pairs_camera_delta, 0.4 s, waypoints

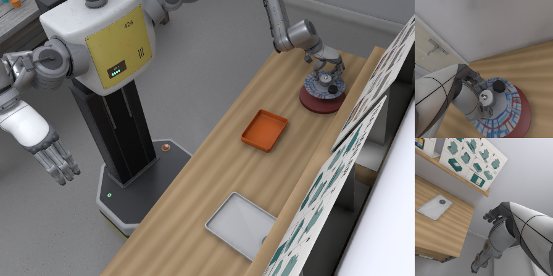R -329 41 879, 7 61 79, 73 51 -46, 104, tips 9 -10 133, 25 112 135, 7 113 135, -11 113 131. L 444 -227 1512, 7 62 78, -99 10 1, 48, tips 13 -19 134, 25 -83 135, 7 -83 135, -11 -83 132. Base. Camera 1187, -7 -62 -78

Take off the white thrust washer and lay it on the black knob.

R: position x=+0 y=+0 z=+0 | L: position x=+0 y=+0 z=+0 grip=-7 thumb thumb_x=+1 thumb_y=-5 thumb_z=+0 index index_x=+0 index_y=+5 index_z=+0 middle middle_x=+0 middle_y=+6 middle_z=+0 ring ring_x=+0 ring_y=+6 ring_z=+0
